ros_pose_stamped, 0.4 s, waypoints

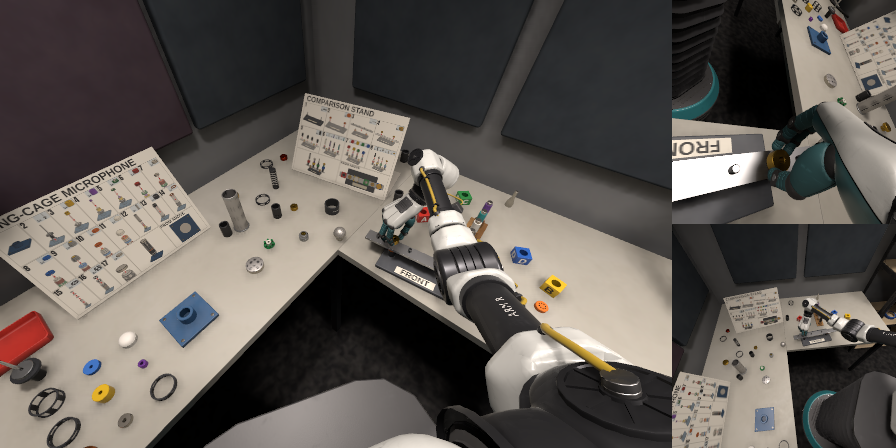R 501 -350 98, 0 0 -100, -8 100 0, 20, tips 15 27 125, 24 61 125, 7 63 126, -10 43 56, -22 41 51. Base. Head -18 48. Camera 68 -29 736, 63 -20 -75, -31 -95 0
pose: {position: {x: 0.5013, y: -0.3496, z: 0.0977}, orientation: {x: -0.042, y: 0.999, z: 0.000, w: 0.002}}
gripper: {position: 0.0198}
thumb: {thumb_x: 0.0146, thumb_y: 0.0272, thumb_z: 0.1245}
index: {index_x: 0.0241, index_y: 0.0606, index_z: 0.1255}
middle: {middle_x: 0.0066, middle_y: 0.0635, middle_z: 0.1259}
ring: {ring_x: -0.0100, ring_y: 0.0432, ring_z: 0.0560}
little: {little_x: -0.0217, little_y: 0.0414, little_z: 0.0510}
base: {forward: 0.0000, left: 0.0000, turn_left: 0.000}
head: {pan: -0.315, tilt: 0.839}

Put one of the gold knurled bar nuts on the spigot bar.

pose: {position: {x: 0.5009, y: -0.3494, z: 0.0881}, orientation: {x: -0.042, y: 0.999, z: 0.000, w: 0.002}}
gripper: {position: 0.0044}
thumb: {thumb_x: 0.0165, thumb_y: 0.0435, thumb_z: 0.1201}
index: {index_x: 0.0222, index_y: 0.0516, index_z: 0.1229}
middle: {middle_x: 0.0064, middle_y: 0.0562, middle_z: 0.1230}
ring: {ring_x: -0.0101, ring_y: 0.0435, ring_z: 0.0559}
little: {little_x: -0.0210, little_y: 0.0404, little_z: 0.0521}
base: {forward: 0.0000, left: 0.0000, turn_left: -0.001}
head: {pan: -0.303, tilt: 0.838}
